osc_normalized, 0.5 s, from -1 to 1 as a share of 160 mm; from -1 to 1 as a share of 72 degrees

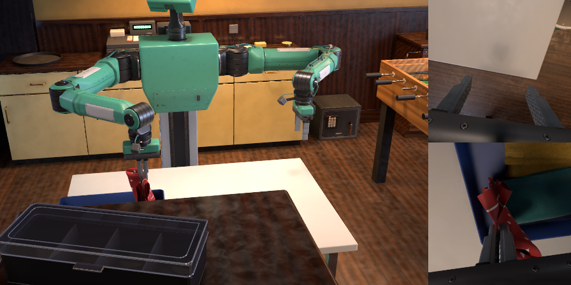R 710 -177 194, -1 0 -100, 0 -100 0, 3. L 419 439 174, 1 0 -100, -100 0 -1, 80. Base. Camera 2127 -165 954, -90 14 -42, 16 99 -1

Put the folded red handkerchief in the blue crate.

[0.005, -0.452, -0.337, 0.000, 0.000, 0.000, 0.90, 0.000, 0.000, 0.000, 0.000, 0.000, 0.000, -0.45, 0.000, 0.000, 0.000]
